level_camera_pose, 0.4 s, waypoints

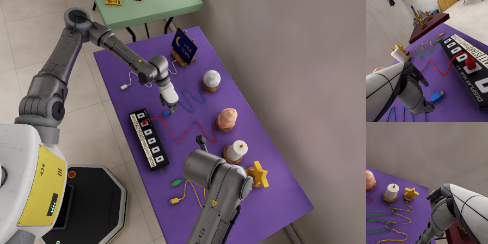R 214 696 131, 0 100 0, 100 0 0, 104, tips 9 -10 133, 25 112 135, 7 113 135, -11 113 131. L 39 975 521, 0 100 -1, -63 1 78, 26, tips 14 -21 134, 16 -80 136, 7 -47 80, -11 -43 71. Camera 1030, 11 90 42, 99 -12 0
R554674283500600500600500500104t500500500i500500500m500500500r500500500 L510744380500600499437501578026t500500500i500500500m500500500r500500500

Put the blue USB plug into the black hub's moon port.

L510747380501600500437500577026i499500500m499500500
